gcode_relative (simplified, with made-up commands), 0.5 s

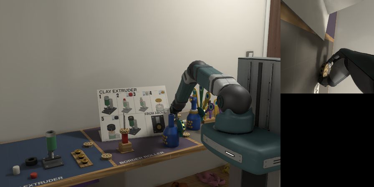R -99 -772 813, -61 -41 -68, 56 -83 0, 28, tips 15 16 124, 15 75 125, 6 43 74. Base. Camera 694 746 1328, -34 -92 -19, -94 35 -2

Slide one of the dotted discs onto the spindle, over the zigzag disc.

G91 G1 X-1.2 Y2.0 Z20.6 A0.0 B0.1 C-0.2 S11.9
M100 (thumb) -0.2 8.7 -1.5
M100 (index) 0.6 -7.8 -1.2
M100 (middle) 0.0 0.0 -4.1
